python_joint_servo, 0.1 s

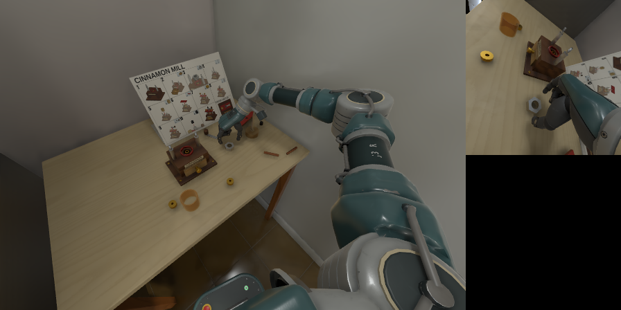R joints 86 50 -101 70 129 -63 -77, 593 -221 50, 0 0 -100, 11 99 0, 40, tips 15 9 124, 15 84 126, 6 44 75, -10 40 66, -21 39 60. Torso joints 684. Base. Camera 125 -35 560, 58 -25 -77, -40 -92 0
arm.servo_j([1.498, 0.867, -1.757, 1.216, 2.259, -1.098, -1.346])
arm.gripper.move(0.040)
arm.move_thumb(0.015, 0.009, 0.124)
arm.move_index(0.015, 0.084, 0.126)
arm.move_middle(0.006, 0.044, 0.075)
arm.move_ring(-0.010, 0.040, 0.066)
arm.move_little(-0.021, 0.039, 0.060)
torso.move(0.684)
base.move(0.000, 0.000, 0.000)

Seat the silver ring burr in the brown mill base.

arm.servo_j([1.492, 0.866, -1.757, 1.217, 2.258, -1.092, -1.347])
arm.gripper.move(0.034)
arm.move_thumb(0.015, 0.015, 0.124)
arm.move_index(0.015, 0.080, 0.126)
arm.move_middle(0.006, 0.043, 0.075)
